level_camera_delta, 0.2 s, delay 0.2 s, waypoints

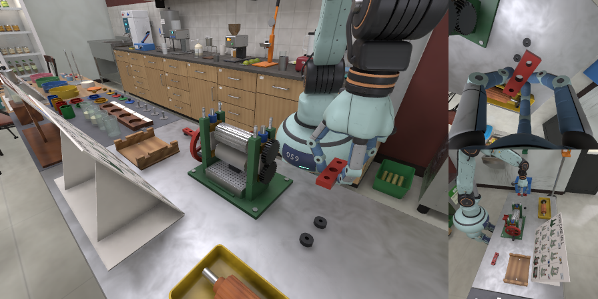R 203 239 306, 0 100 2, 72 1 -69, 21, tips 0 -26 146, 10 11 142, -9 11 143. Base. Camera 424, -1 52 85, 100 1 0

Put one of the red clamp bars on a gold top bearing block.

R469426536498500500486t500515494i495493496m505492496 B500501500
